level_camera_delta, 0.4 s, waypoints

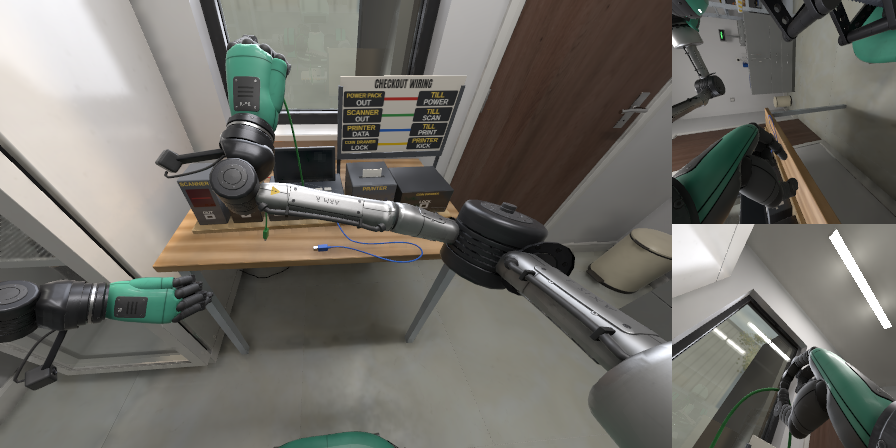R -112 63 434, 10 7 99, 0 -100 7, 0, tips 18 39 107, 20 52 109, 7 45 63, -10 43 56, -22 42 51. L -279 420 246, 18 65 73, -97 0 24, 17, tips 15 -24 124, 15 -69 125, 6 -44 74, -10 -40 66, -22 -39 60. Base. Head -6 34. Camera 1293, 1 67 74, 100 -1 0

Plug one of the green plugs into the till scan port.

R543487482491497500500t501510494i501490493m500500500r500500500l500500500 L628471539487504506501t500500500i500500500m500500500r500500500l501500501 B500500500
